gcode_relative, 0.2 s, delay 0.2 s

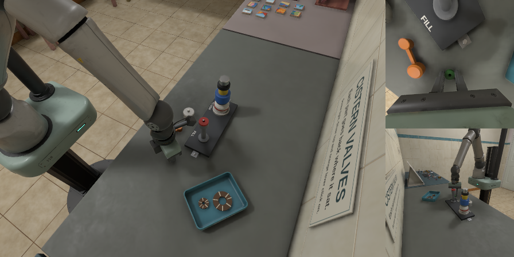R 468 189 14, 0 0 -100, 87 -50 0, 24. Camera 712 -33 646, -30 46 -83, 87 49 -4

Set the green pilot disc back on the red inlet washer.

G91 G1 X2.1 Y3.7 Z23.8 A0.0 B0.0 C4.5 S0.1
